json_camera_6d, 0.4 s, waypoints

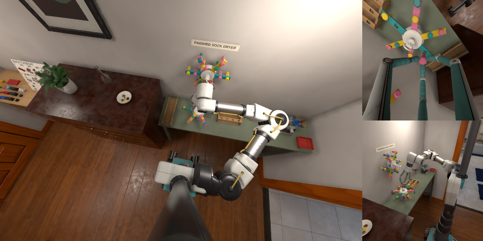R 99 -114 888, -6 9 99, -100 3 -6, 17, tips 0 -15 198, 13 8 199, -12 7 199. Base. Camera 1852, 0 -36 -93
{"arm": {"position": [0.099, -0.114, 0.888], "rotation": [0.040, 0.995, -0.092, -0.997, 0.034, -0.063], "gripper": 0.017, "thumb": [0.000, -0.015, 0.198], "index": [0.013, 0.008, 0.199], "middle": [-0.012, 0.007, 0.199]}, "base": [0.000, 0.000, 0.000]}

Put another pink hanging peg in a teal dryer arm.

{"arm": {"position": [0.072, -0.128, 0.972], "rotation": [-0.248, 0.929, -0.275, -0.969, -0.234, 0.085], "gripper": 0.002, "thumb": [0.000, 0.002, 0.192], "index": [-0.010, -0.006, 0.188], "middle": [0.010, -0.005, 0.189]}, "base": [0.000, 0.000, 0.000]}
